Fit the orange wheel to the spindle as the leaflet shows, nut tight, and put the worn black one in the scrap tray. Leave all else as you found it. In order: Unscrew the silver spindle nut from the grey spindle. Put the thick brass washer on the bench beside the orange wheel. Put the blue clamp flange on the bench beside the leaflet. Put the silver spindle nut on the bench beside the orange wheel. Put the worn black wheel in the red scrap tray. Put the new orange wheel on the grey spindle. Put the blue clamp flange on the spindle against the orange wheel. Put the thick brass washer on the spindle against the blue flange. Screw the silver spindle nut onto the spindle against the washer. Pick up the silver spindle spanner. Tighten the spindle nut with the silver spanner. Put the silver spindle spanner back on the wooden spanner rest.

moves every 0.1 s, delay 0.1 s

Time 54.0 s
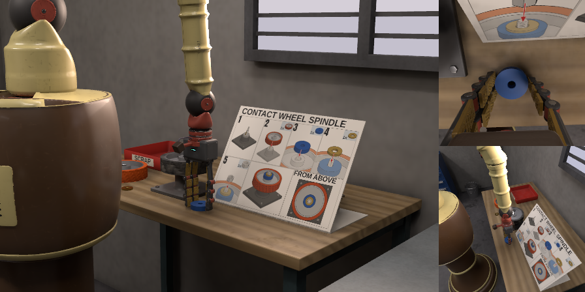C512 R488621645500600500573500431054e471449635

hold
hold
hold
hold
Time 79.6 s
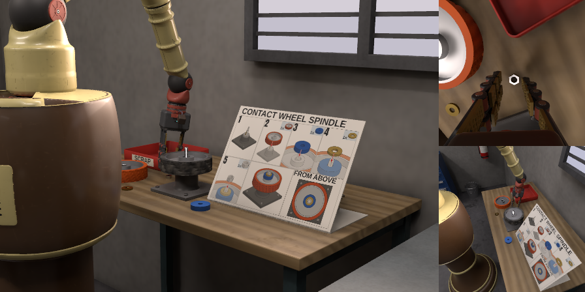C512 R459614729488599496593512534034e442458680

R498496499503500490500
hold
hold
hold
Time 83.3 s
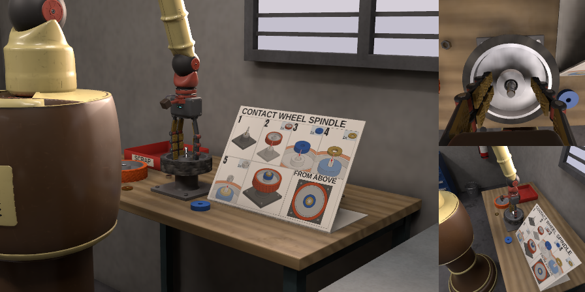C512 R476597689500600500573500431066e448433655

hold
hold
hold
R499498500
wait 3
R499499500500500500470
hold
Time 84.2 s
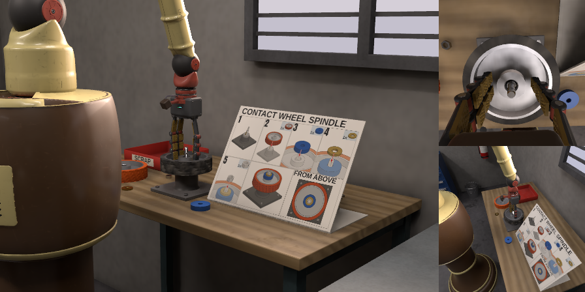C512 R476597689500600500573500431066e448433655

hold
R499498499
hold
hold
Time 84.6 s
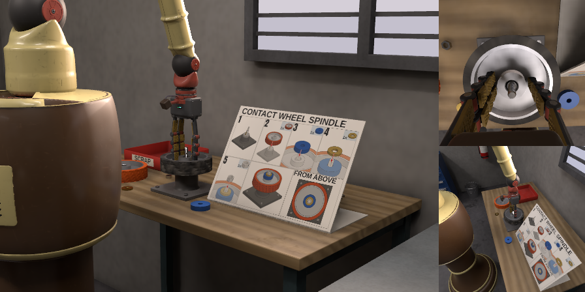C512 R476597690500600500573500431052e448433656

hold
hold
hold
hold
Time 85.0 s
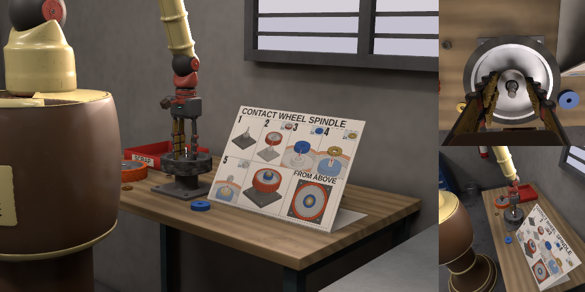C512 R476597690500600500573500431046e448433655

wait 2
R499489499
R499479499
R499470499
R499469499
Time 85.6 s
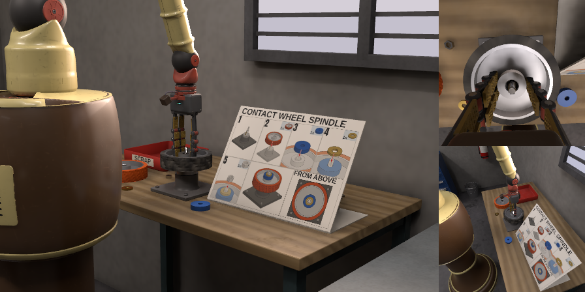C512 R476593690500600500573500431046e447431654

R499468499
R499468499
R500469500
R500471503
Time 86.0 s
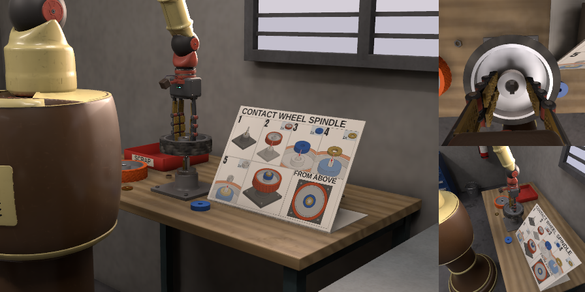C512 R476581689500600500573500431046e442422649

R497473513500498500500
R493476524500497500500
R490486539500497500500
R488496550500497500500
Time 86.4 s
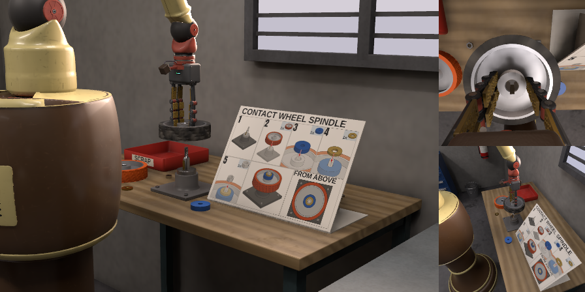C512 R474572696500600500575500434046e438417648

R487503554500497500500
R487502554501497499500
R486501552502497500500
R486500552502497500500
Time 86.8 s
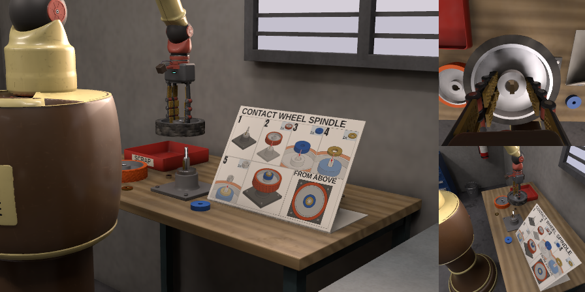C512 R469574720500600499577499437046e435423660

R487501552501497500500
R487501554501497500500
R488501554502497500500
R488501553502497499500
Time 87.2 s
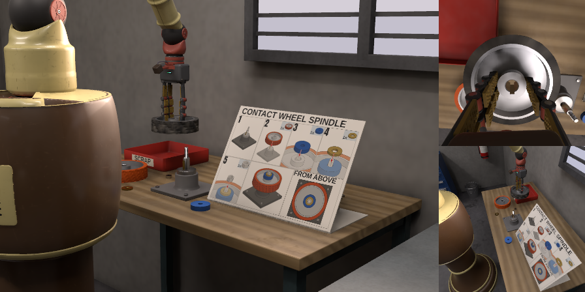C512 R463576743500600499580500440046e432432672

R488501552501497499500
R487501553501497500500
R487502553502497500500
R488504552502497500500
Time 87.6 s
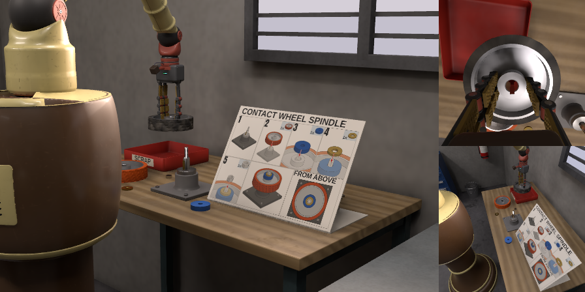C512 R457579766500600499583499444046e429445684

R489512547502496500500
R492521540502496500500
R494528526501497500500
R498528514502498500500
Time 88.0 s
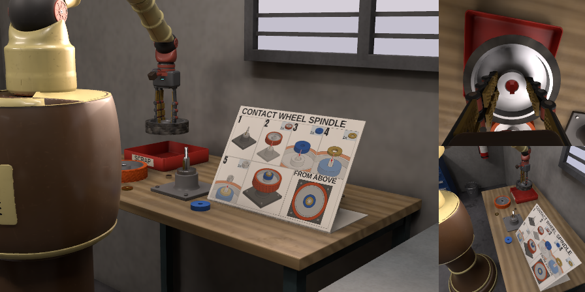C512 R452587786500600499586500448046e426464695

R500522504502498500500
R501513499
R500503497
hold
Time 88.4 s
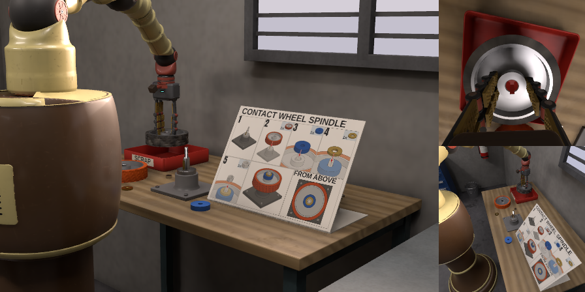C512 R452597788500600500587500450046e426476698

hold
R501496498
hold
hold
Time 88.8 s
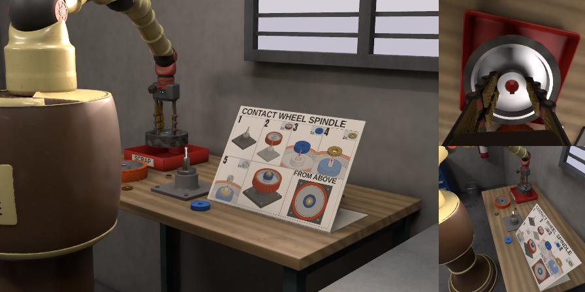C512 R452597788500600500587500450046e426476698

R501495498
R502495497
hold
hold
hold
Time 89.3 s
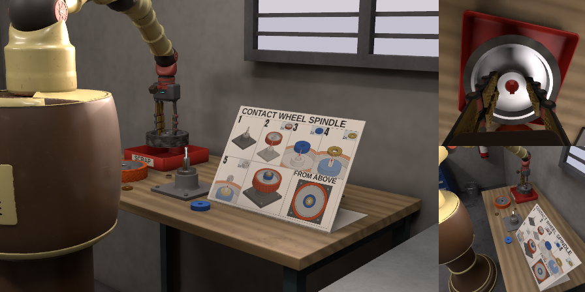C512 R452597788500600500587500450046e427476698

R500504497
R499514496
R499523494
R499522496
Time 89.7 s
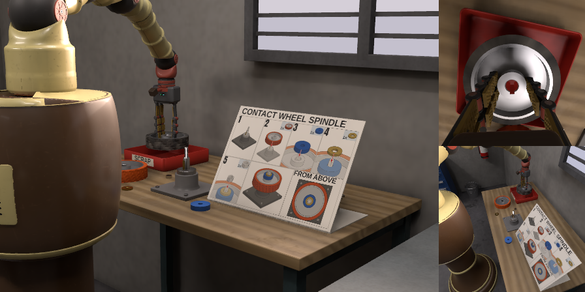C512 R452601787500600500587500450046e427479699

R500518496
R500511497
R500505497
R500502497
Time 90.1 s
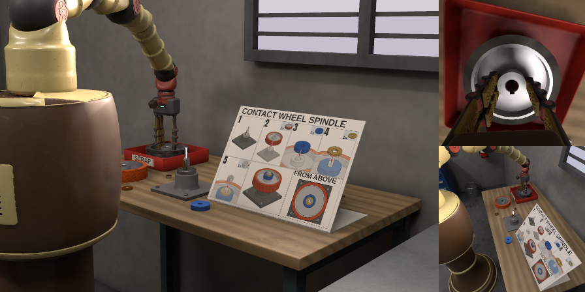C512 R452611787500600500587500450046e427486699

R500502497
R500501498
R500499498
hold
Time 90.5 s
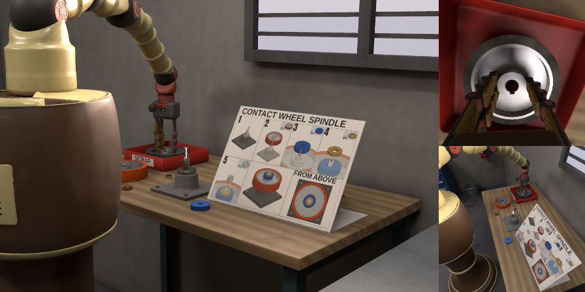C512 R452614786500600500587500450046e427488699

hold
R500495498
hold
hold
hold
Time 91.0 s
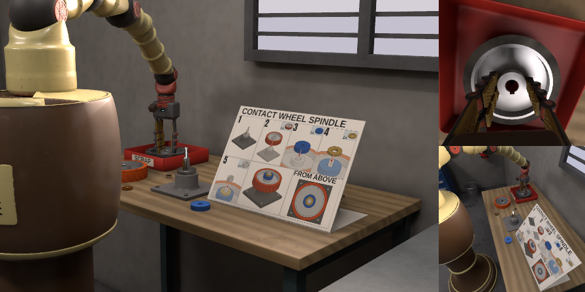C512 R452614787500600500587500450046e427488699

R500495497
hold
hold
hold
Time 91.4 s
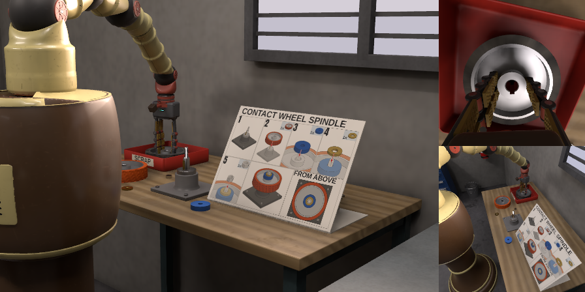C512 R452614786500600500587500450046e427487699

R500497499500500500520
hold
hold
hold
R500498498
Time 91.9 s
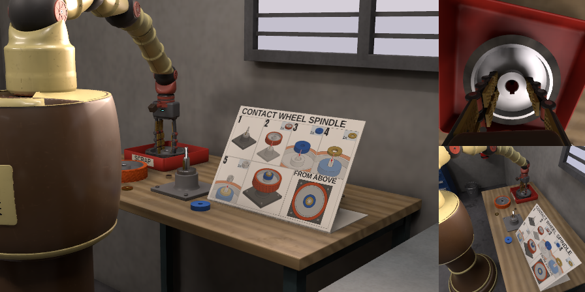C512 R452613786500600500587500450048e427488699

hold
hold
hold
hold
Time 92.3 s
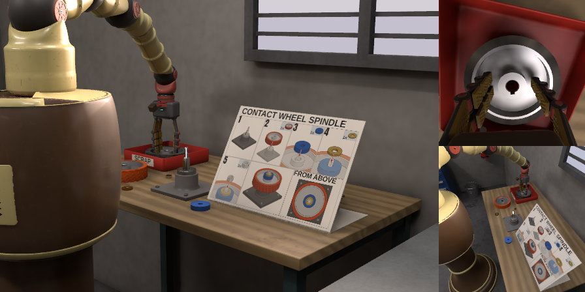C512 R452613787500600500587500450067e427488700

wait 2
R500496498
R500488498
R500479498
R500468497
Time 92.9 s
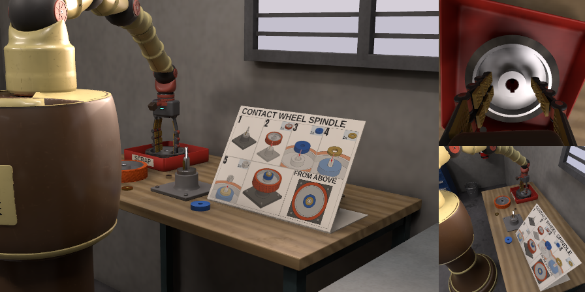C512 R452611787500600500587500450067e427487699

R496466491500499500500
R487474478
R478488463499499500500
R473496455499499500500
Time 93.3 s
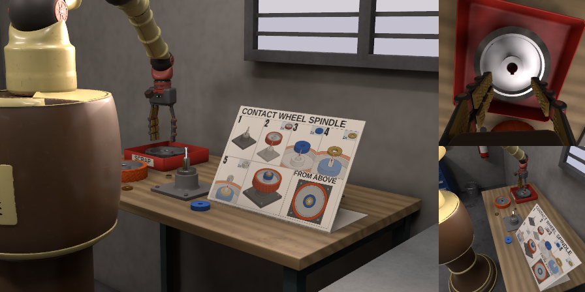C512 R448600780500600501587500451067e425472697

R473497455500498500500
R474498455
R474498455499499501500
R474498456499499501500
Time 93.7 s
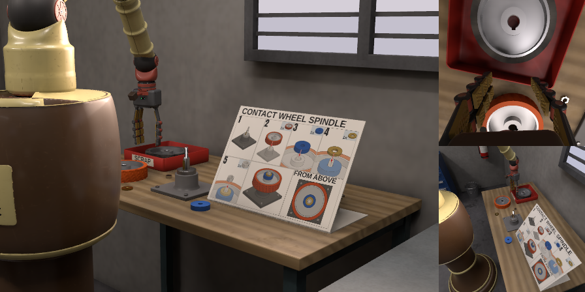C512 R436600762501600501588500453067e420456690

R474498456
R474498456499499500500
R475499459
R480505466499499501500
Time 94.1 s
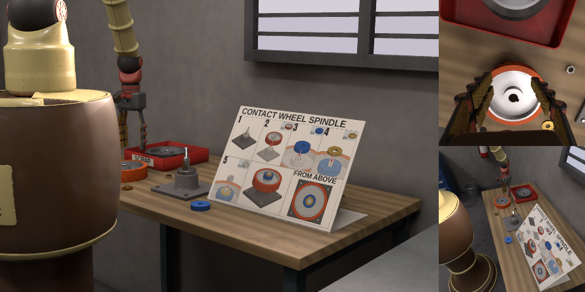C512 R425600743501600501589500454067e414445684

R486511476
R494513487499499501500
R498512495
R500506498
